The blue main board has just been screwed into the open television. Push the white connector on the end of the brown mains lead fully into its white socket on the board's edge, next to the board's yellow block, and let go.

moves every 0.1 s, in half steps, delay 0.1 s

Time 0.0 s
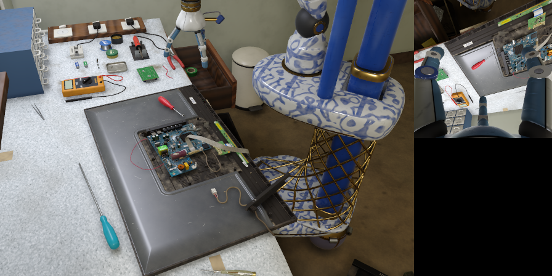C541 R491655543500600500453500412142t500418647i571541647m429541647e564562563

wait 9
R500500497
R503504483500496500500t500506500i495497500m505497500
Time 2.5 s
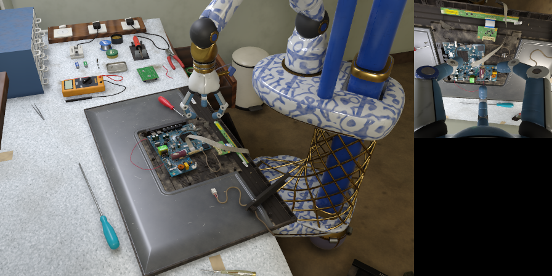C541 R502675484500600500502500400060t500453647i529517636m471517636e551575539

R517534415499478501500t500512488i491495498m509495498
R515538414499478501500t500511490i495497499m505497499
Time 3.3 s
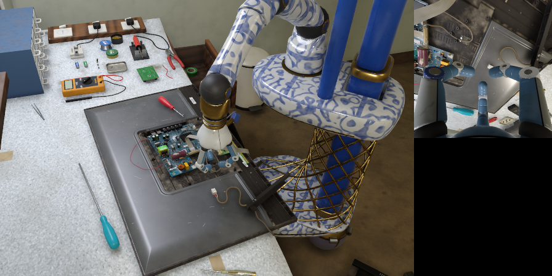C541 R509693448500600501534501406026t500476633i517510633m483510633e546599515

R506540466499498501500t500504498i495497497m505497497
R501532482t500500499i499500499m501500499
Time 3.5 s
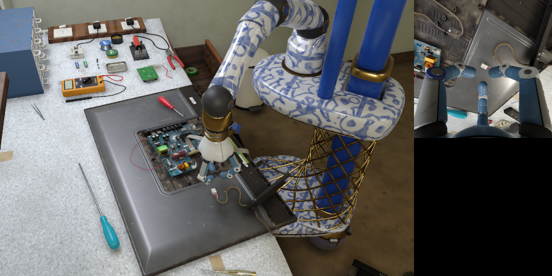C541 R510698443500600501536501407024t500479632i516509632m484509632e546606510

R500524492t500501501i502501501m498501501
R501512499
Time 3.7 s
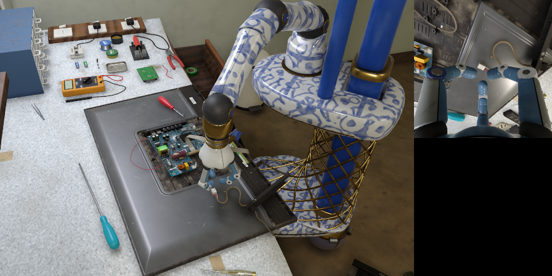C541 R510701442500600501536501407020t500479632i515508631m485509631e546610508

Ri502501501m498501501
hold
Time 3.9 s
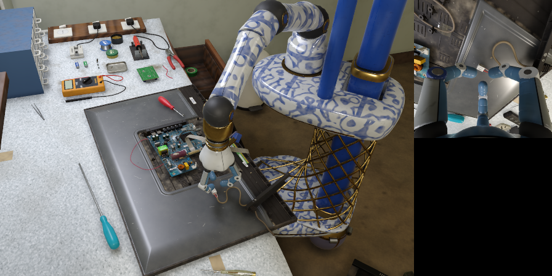C541 R510703441500600500536500407023t500480633i517510632m483510632e546611508

R500500500
R500502500
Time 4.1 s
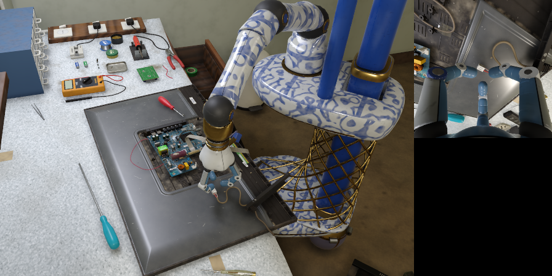C541 R510702441500600500536500407024t500480633i517510633m483510633e546610508

R497512500
R494522500
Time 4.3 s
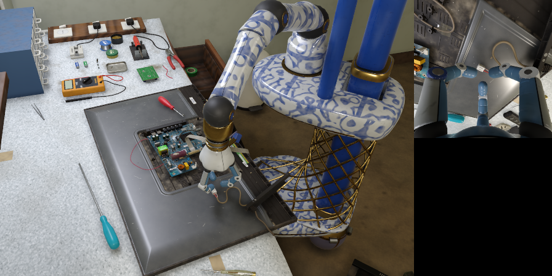C541 R510703441500600500536500407024t500480633i517510633m483510633e546611508

R493526499
R496526499500498500500
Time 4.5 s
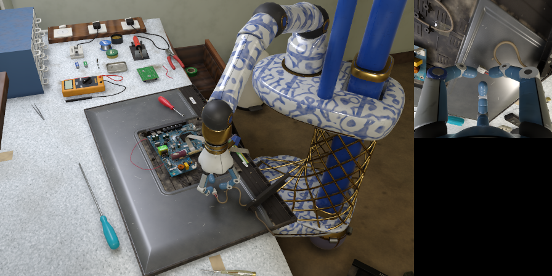C541 R509706441500600500536500407024t500480633i517510633m483510633e546612508

R499520499
R501516499
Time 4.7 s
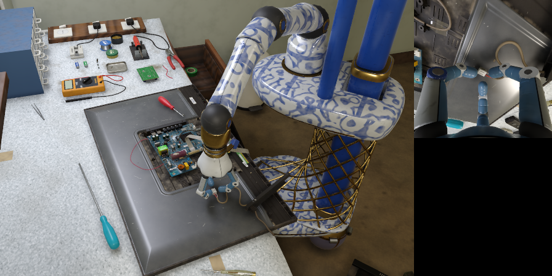C541 R509709441500600500537500407024t500480633i517510633m483510633e545615507

R501510499
R503506497
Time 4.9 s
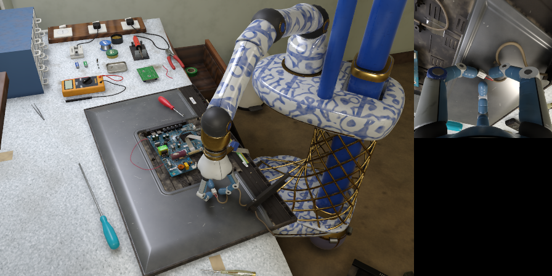C541 R509710441500600500537500407024t500480633i517510633m483510633e545616507

hold
hold
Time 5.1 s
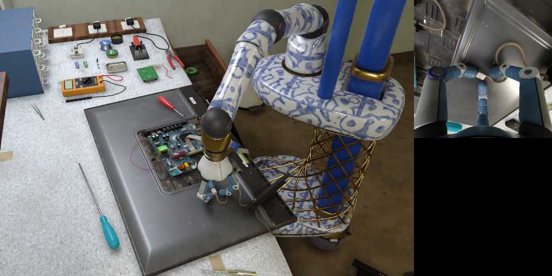C541 R509711441500600500537500407024t500480633i517510633m483510633e545617506

hold
hold
Ri494497502m506497502
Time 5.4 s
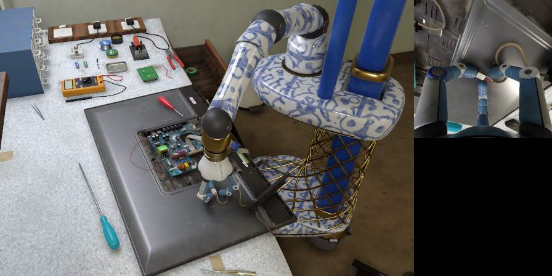C541 R509711441500600500537500407024t500480633i517510633m483510633e545617506

Ri492496498m508496498
Ri492495497m508495497
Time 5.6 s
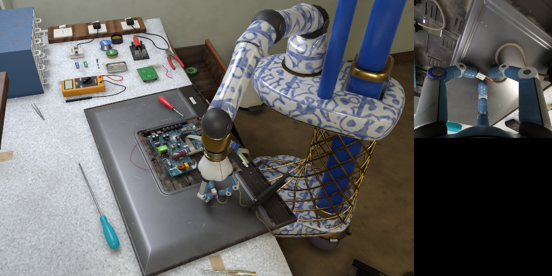C541 R509711440500600500537500407021t500480633i515509634m485509634e545617506

Ri491495495m509495495
Ri492495496m508495496
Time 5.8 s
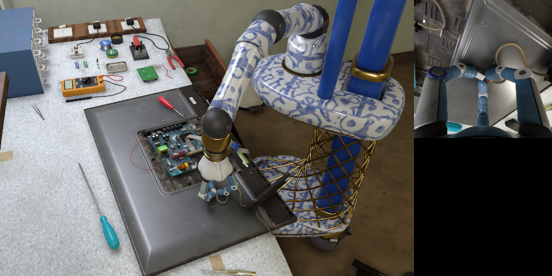C541 R509711440500600500537500407014t500480633i511506632m489506632e545617506

Ri492495495m508495495
Ri491496494m509496494
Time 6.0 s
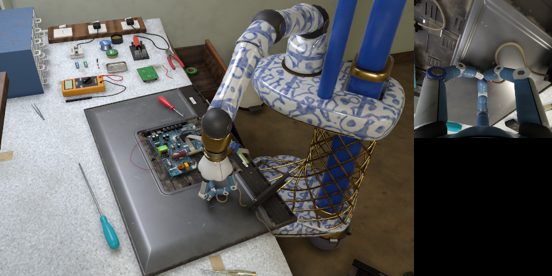C541 R509711440500600500537500407012t500479634i509504632m491504632e545617506

hold
Rt500503498
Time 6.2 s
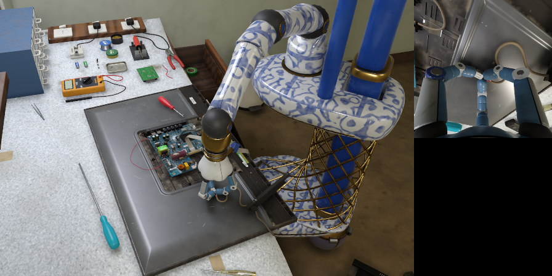C541 R509711440500600500537500407012t500478634i509504631m491504631e545617506

hold
hold
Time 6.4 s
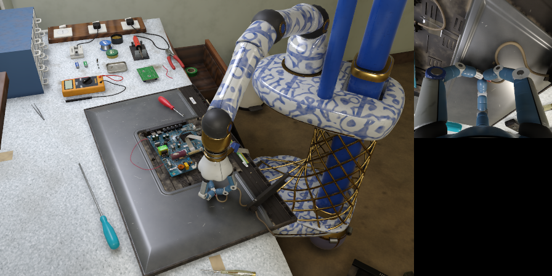C541 R509711440500600500537500407012t500478634i509504631m491504631e545617506

R499492501
R497482506
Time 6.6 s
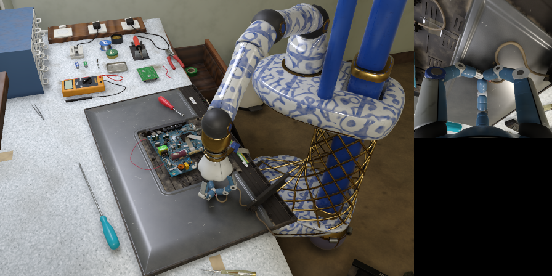C541 R509711441500600500537500407012t500478633i509504631m491504631e545617506

R490476516500498500500
R483472525503496500500
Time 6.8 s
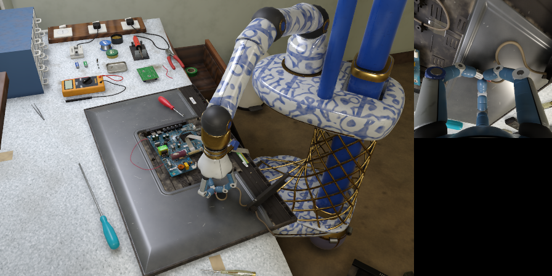C541 R509708441500600500537500407012t500478633i509504631m491504631e545615507

R476474538504494501500
R472478548504494501500
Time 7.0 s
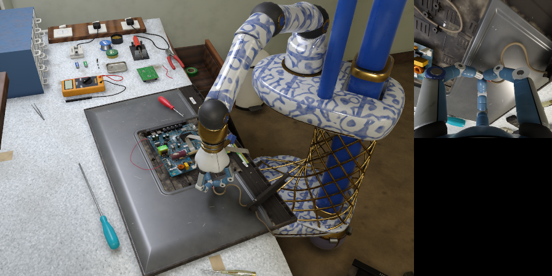C541 R506705445499600501539501408012t500478633i509504631m491504631e544613509

R469486554504494501500
R468492552504492501500
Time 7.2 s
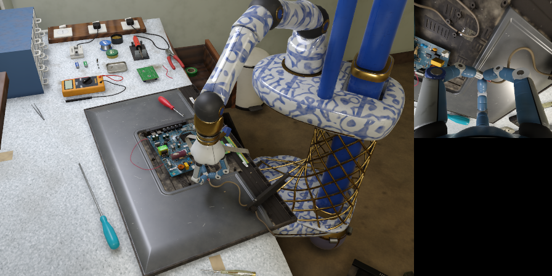C541 R503703450499600503541503409012t500478633i509504631m491504631e543609512

R470496547504492501500
R476500541506494500500
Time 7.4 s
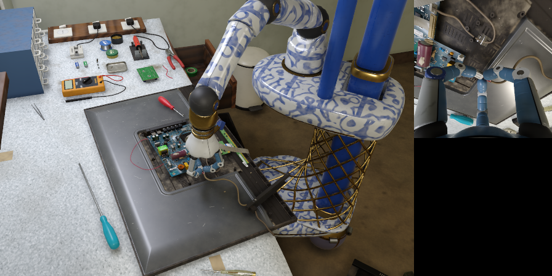C541 R499703456498600504544504410012t500478633i509504631m491504631e541606515

R482504533
R486508525
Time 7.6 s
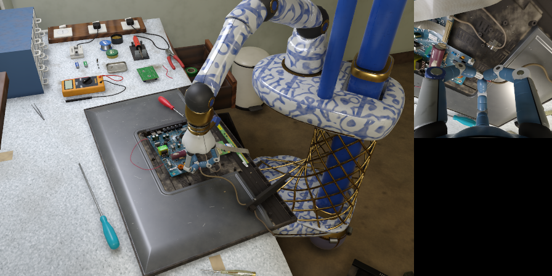C541 R497703460498600505546506411012t500478633i509504631m491504631e540605517

R489508517501498501500
R494508508
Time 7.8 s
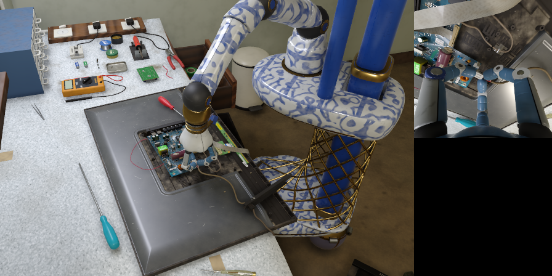C541 R495704463498600506546506411012t500478633i509504631m491504631e539604518

R499506504500500500500
hold
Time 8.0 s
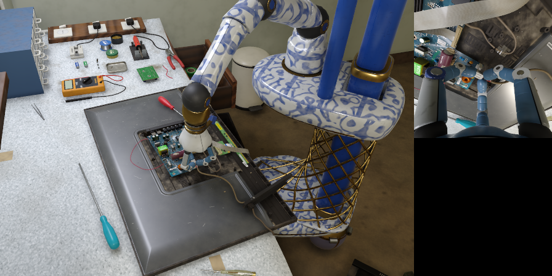C541 R495705463497600506547507412012t500478633i509504631m491504631e539605518

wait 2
R500500500
R499504501
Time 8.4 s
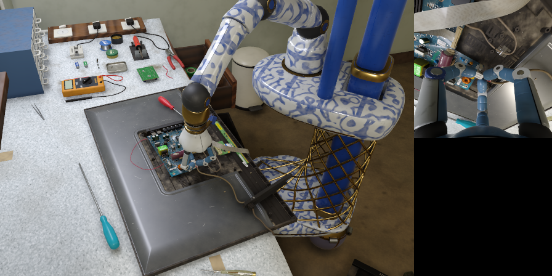C541 R495705463498600506546506412012t500478633i509504631m491504631e538605518

R500508503
R500510503
